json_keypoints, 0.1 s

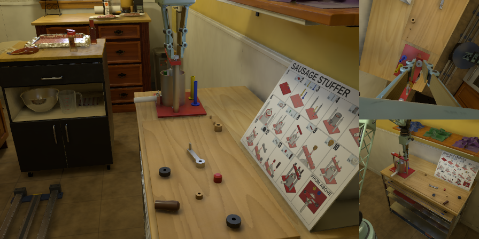R 830 221 1119, 0 -1 -100, -96 -27 0, 23. Base. Camera 656 -946 1378, 14 90 -41, 99 -16 -1
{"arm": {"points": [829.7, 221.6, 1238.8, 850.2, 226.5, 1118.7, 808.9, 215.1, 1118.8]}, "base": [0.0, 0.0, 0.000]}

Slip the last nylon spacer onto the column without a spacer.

{"arm": {"points": [829.6, 221.6, 1231.8, 848.1, 225.9, 1111.8, 811.2, 215.8, 1111.9]}, "base": [0.1, 0.0, 0.000]}
